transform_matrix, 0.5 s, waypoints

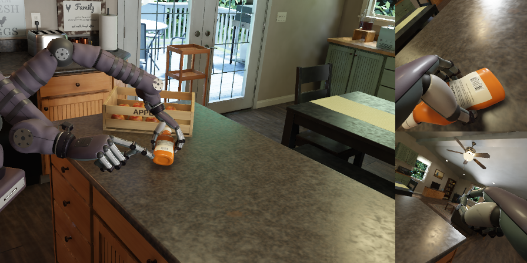R 649 -117 266, 68 18 -71, 73 -16 66, 0, tips 35 88 105, 29 118 140, 5 32 67, -9 30 61, -22 31 56. L 641 472 60, -7 -22 -97, -99 -11 10, 69, tips 16 0 140, 20 -84 140, 4 -84 140, -13 -84 136, -28 -85 121. Camera 887 -997 766, -7 92 -39, 99 12 9
right matrix: 0.000 0.730 0.683 0.649 0.971 -0.164 0.175 -0.117 0.240 0.663 -0.709 0.266; gripper: 0.000; thumb: 0.035 0.088 0.105; index: 0.029 0.118 0.140; middle: 0.005 0.032 0.067; ring: -0.009 0.030 0.061; little: -0.022 0.031 0.056
left matrix: 0.124 -0.990 -0.072 0.641 -0.969 -0.106 -0.222 0.472 0.212 0.098 -0.972 0.060; gripper: 0.069; thumb: 0.016 0.000 0.140; index: 0.020 -0.084 0.140; middle: 0.004 -0.084 0.140; ring: -0.013 -0.084 0.136; little: -0.028 -0.085 0.121

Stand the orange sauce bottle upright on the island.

right matrix: 0.000 0.730 0.683 0.649 0.971 -0.164 0.176 -0.116 0.241 0.663 -0.708 0.266; index: 0.030 0.117 0.141; little: -0.021 0.030 0.056
left matrix: 0.220 -0.958 -0.184 0.647 -0.958 -0.248 0.142 0.485 -0.182 0.145 -0.973 0.085; gripper: 0.055; thumb: 0.016 -0.031 0.137; index: 0.020 -0.069 0.138; middle: 0.004 -0.075 0.138; ring: -0.013 -0.080 0.135; little: -0.028 -0.083 0.121
